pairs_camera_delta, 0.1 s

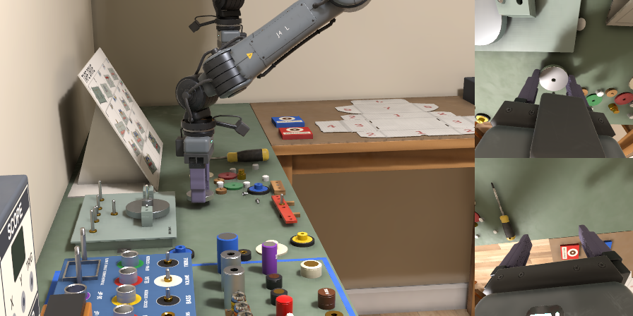R -23 -214 2038, 0 97 25, -14 -24 96, 94. L -76 69 1593, 1 96 27, 8 -27 96, 55. Base. Camera 526, -2 -96 -27

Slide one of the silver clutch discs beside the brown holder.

R: position x=+0 y=+0 z=+0 | L: position x=-3 y=-1 z=+19 rotation rx=+0.1 ry=+0.0 rz=+0.1 grip=-10
